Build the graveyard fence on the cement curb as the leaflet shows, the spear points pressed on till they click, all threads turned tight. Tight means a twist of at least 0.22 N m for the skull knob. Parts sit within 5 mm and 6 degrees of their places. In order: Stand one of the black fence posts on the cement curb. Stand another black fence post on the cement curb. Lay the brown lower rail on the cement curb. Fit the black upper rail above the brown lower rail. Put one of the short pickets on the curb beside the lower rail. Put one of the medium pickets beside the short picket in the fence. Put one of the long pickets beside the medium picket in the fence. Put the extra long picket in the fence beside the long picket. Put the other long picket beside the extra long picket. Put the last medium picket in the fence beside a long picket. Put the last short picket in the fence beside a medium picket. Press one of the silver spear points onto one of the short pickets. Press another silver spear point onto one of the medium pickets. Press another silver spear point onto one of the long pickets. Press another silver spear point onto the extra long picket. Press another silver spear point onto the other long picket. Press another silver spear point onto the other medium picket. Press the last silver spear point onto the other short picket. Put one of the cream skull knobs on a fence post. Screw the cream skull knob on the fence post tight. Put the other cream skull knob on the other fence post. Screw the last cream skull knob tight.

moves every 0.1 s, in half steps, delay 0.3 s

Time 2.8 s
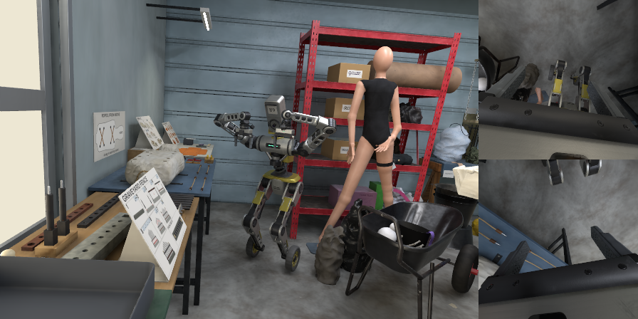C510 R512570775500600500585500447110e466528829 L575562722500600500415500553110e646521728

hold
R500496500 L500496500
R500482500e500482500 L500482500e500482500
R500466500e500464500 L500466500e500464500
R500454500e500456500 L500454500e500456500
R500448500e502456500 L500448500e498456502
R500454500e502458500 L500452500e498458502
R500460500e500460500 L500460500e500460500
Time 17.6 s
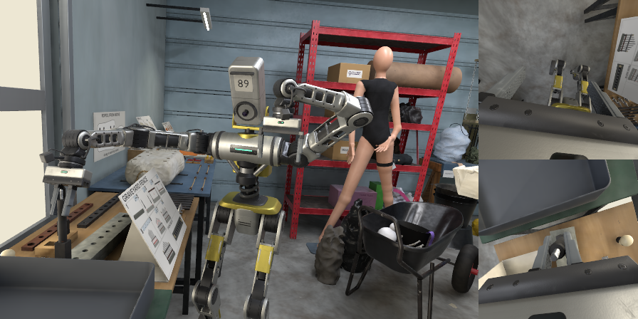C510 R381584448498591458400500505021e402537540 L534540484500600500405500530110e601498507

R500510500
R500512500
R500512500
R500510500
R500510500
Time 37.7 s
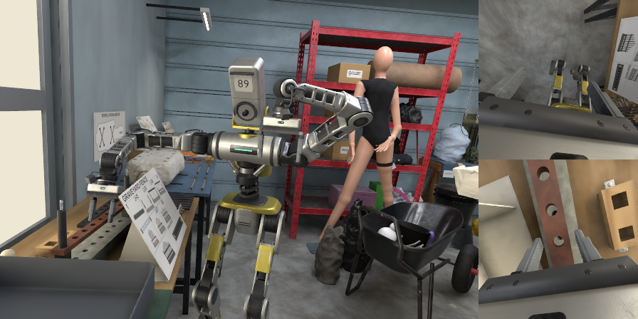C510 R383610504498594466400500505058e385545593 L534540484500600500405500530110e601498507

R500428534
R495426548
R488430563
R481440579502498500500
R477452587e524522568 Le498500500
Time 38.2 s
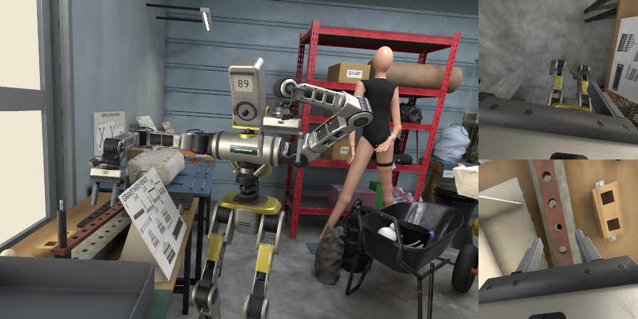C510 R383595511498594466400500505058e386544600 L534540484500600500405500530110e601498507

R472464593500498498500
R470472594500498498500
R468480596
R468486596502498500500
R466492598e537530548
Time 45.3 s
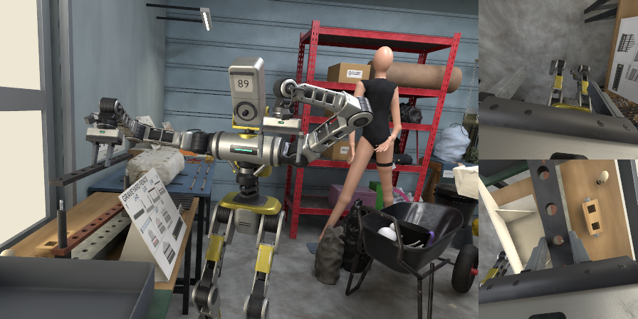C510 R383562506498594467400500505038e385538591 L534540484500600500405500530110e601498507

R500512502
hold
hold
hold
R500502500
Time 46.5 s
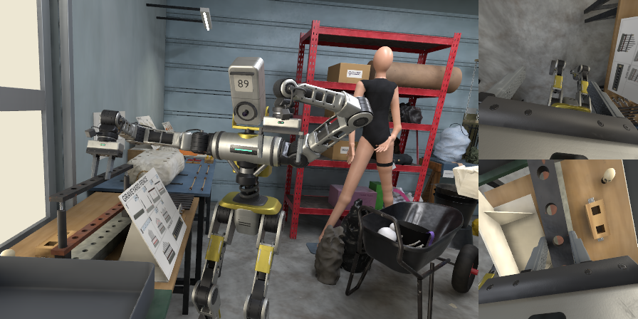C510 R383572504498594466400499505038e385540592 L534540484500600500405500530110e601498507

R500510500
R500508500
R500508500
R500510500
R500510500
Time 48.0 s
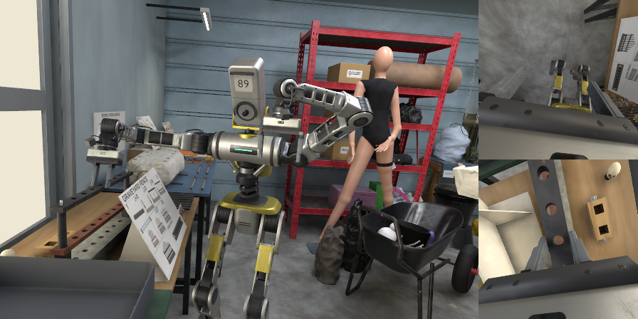C510 R383579504498594466400499505038e385542593 L534540484500600500405500530110e601498507

R500488502
R500470504e502488500
R502456508
R501448510
R501444512
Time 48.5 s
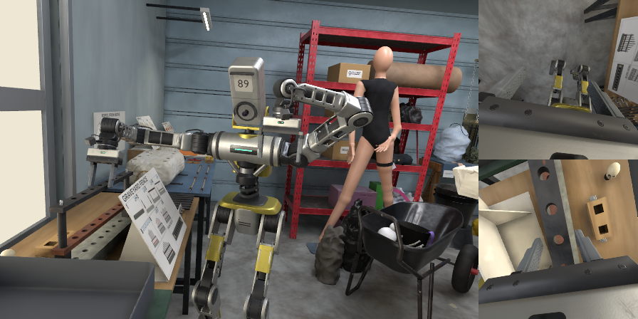C510 R383577504498594466400499505058e385542593 L534540484500600500405500530110e601498507

R501440514
R501452512
R500478506
R500496500
hold
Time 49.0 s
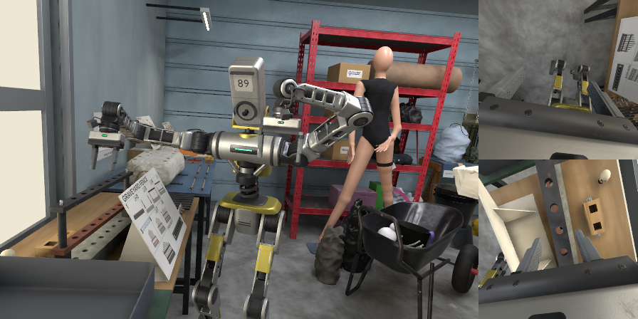C510 R384562507498594466400499505058e385539593 L534540484500600500405500530110e601498507

hold
B496500500
B484500500
B472500500
B469500500
B477500500
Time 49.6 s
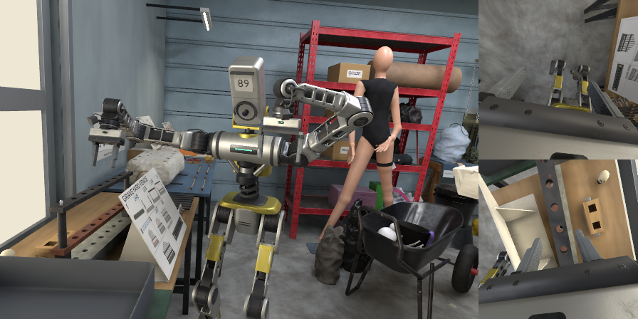C510 R384561508498594466400499505058e385538593 L534540484500600500405500530110e601498508

B491500502
B500500513
B502500530
R502500498 L502500500 B501500547
B500500558
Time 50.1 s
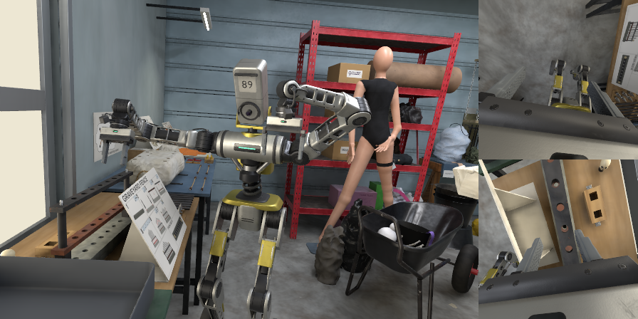C510 R388561520498594466400499505058e389538604 L538540496500600500405500530110e605498520

R502500498 L502500500 B500500564
B500500564
B500500559
B500500548
B500500534
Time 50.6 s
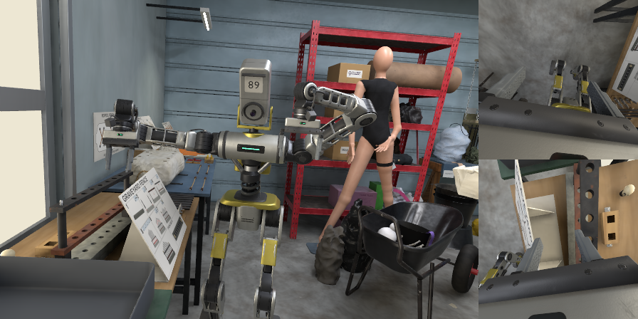C510 R403561496504594466401499487058e389538580 L555540500500600500401500512110e617498536

R498500500 B500500517
R496500502 L498500500 B505500504
B517500498
B532500499
B546500500
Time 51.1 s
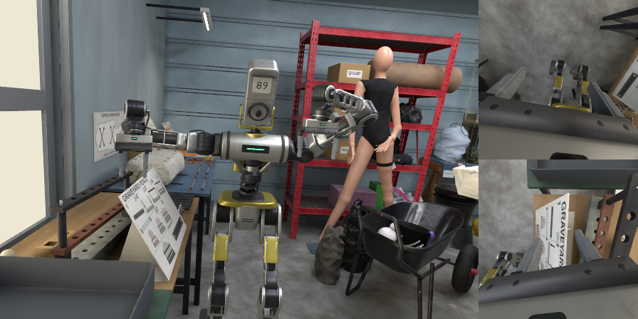C510 R421561479509594467404499471058e393538559 L570540507500600500400500496110e625498552

B554500500
B556500500
B553500501
B546500501
B535500500
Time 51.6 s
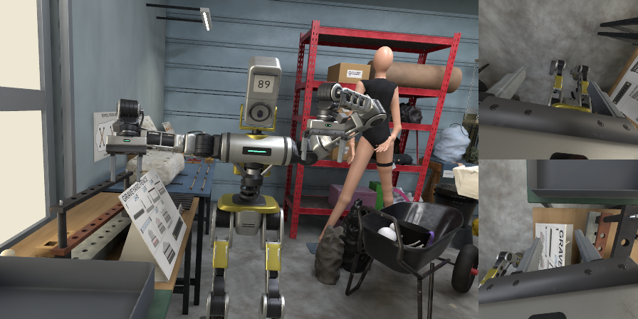C510 R420561461509594467404499472058e393538541 L570540488500600500400500497110e625498533

B520500500
B506500498
B499500493
B498500484
B500500475
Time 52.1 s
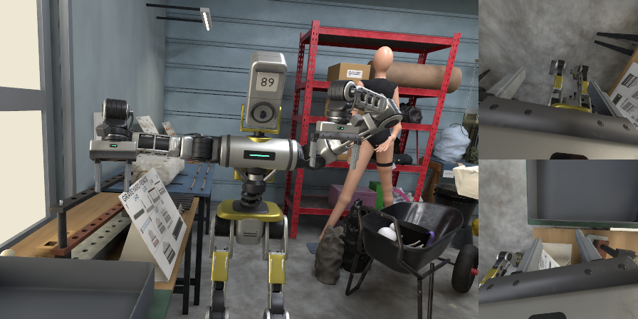C510 R421561437509594468404499471058e394538518 L571540465500600500400500496110e626498510

R498500500 L498500498 B501500465
R498500502 B501500457
L498500500 B500500449
B500500443
B500500436
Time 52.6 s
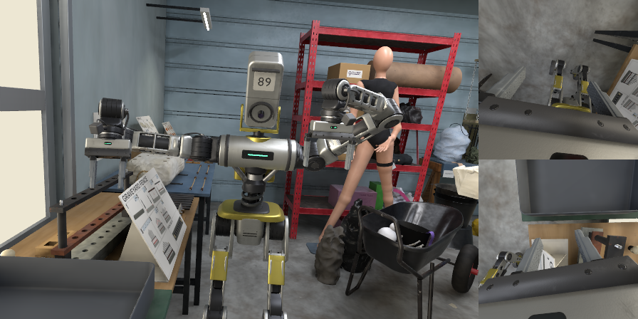C510 R413561446507594467402499479058e392538528 L564540462500600500400500504110e623498503

B500500431
R498500502 L498500500 B500500427
B500500424
B500500421
B500500420
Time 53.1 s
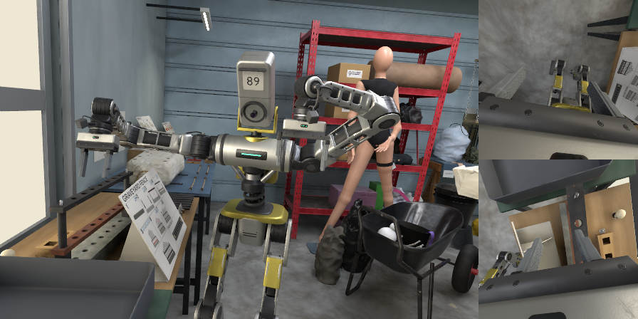C510 R391561474499594466400499501058e390538559 L542540455500600500404500527110e608498481

B500500421
B500500422
B500500424
B500500428
B500500433
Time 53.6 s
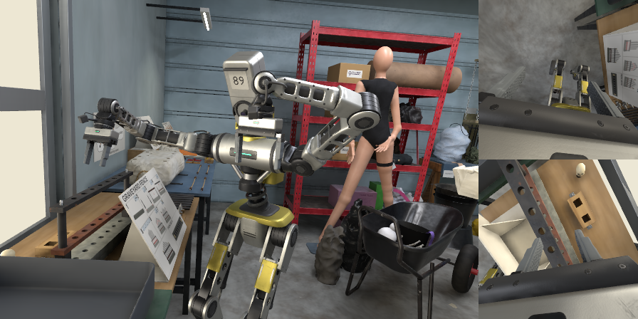C510 R373561516489594468405499531058e397538598 L512540453500600500416500554110e582498458

B500500438
B500500445
R500500498 B500500452
B500500460
L502500498 B500500469
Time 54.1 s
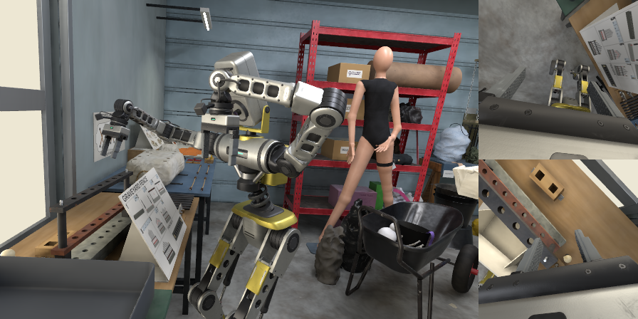C510 R369561557481594472417499555058e414538629 L485540459500600500433500575110e555498445

B500500478
R500500498 B500500487
R500500496
hold
hold
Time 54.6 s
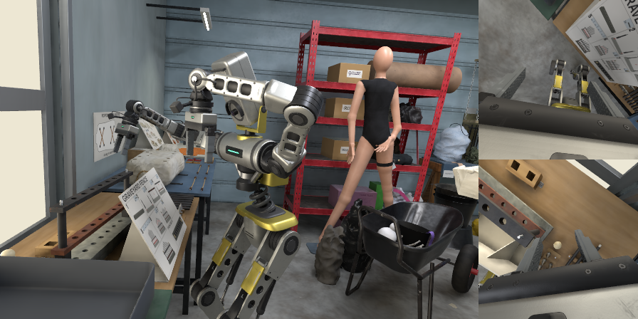C510 R371561578477594475425499567058e425538643 L472540465500600500445500583110e539498441

hold
R499508522502506494469
R495516546505512488500
R494522562507518486500
R494528572507520484500
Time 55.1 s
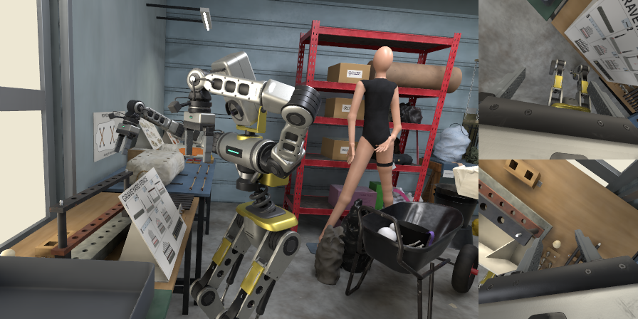C510 R371561579477594475426499567058e426538644 L472540465500600500445500584110e538498441

R495536580509522481500
R497542584509524479500
R499546582509524479500
R501548578509524479500
R504550572511526479500
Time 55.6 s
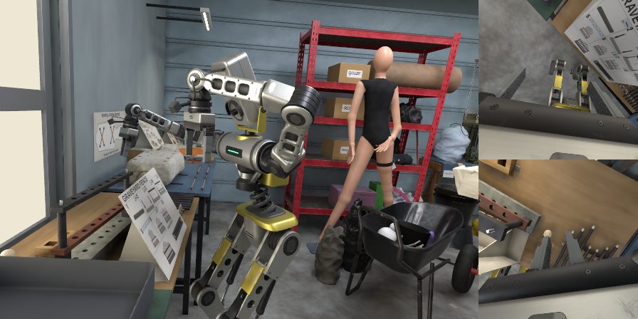C510 R370568596487598484438504579027e429540647 L472540465500600500445500584110e538498441

R508554571511526479500
R510560567509524479500
R512564563509524479500
R517570557511526481500
R521578551511526481500
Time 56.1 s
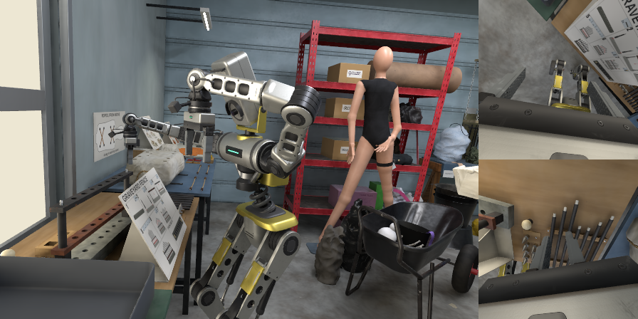C510 R370582617505600495460507592027e431542650 L472540465500600500445500584110e538498441

R523584543509524481500
R526586536509520481500
R529584524507518484500
R529580514505514488500
R526568508504510492500
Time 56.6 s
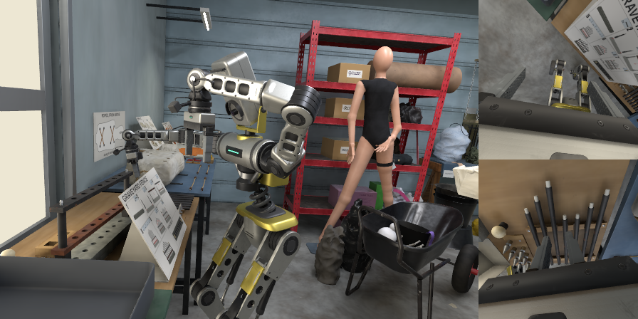C510 R375602633524597500484504599027e431544650 L472540465500600500445500584110e538498441

R520554503
R512530499
hold
R500500500
hold
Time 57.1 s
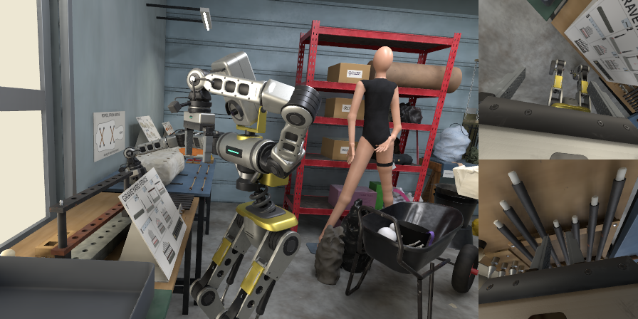C510 R382622637534594502496500600027e430547648 L472540465500600500445500584110e538498441

R500504500
R506520500
R514538501
R516542501
R512536499
R510530499
